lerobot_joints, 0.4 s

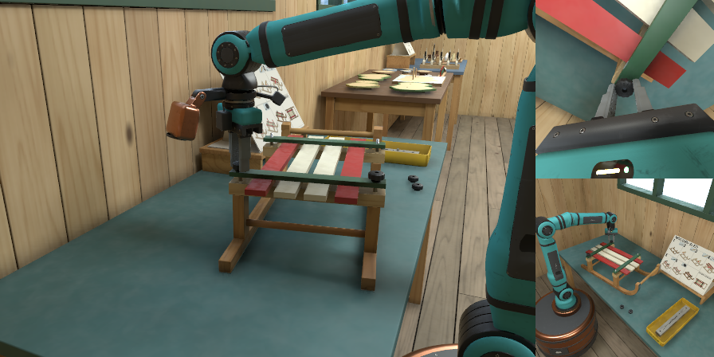R joints 7 -5 108 0 77 -54, 594 -63 195, 0 0 -100, -74 68 0, 29. Camera 275 813 482, 27 -91 -33, -96 -28 0
{"j1.pos": 6.7, "j2.pos": -5.4, "j3.pos": 108.1, "j4.pos": 0.1, "j5.pos": 77.0, "j6.pos": -54.3, "grip.pos": 26}

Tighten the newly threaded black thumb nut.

{"j1.pos": 6.7, "j2.pos": -5.4, "j3.pos": 108.1, "j4.pos": 0.1, "j5.pos": 77.1, "j6.pos": 1.4, "grip.pos": 0}
